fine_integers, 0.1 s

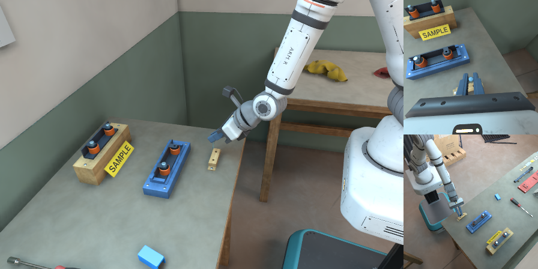R 552 103 81, 71 -5 -71, -7 -100 -1, 11. Camera 289 716 599, 35 -71 -61, -91 -42 -4
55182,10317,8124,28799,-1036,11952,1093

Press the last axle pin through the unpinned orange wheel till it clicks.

58685,12619,10683,28973,-208,11930,0
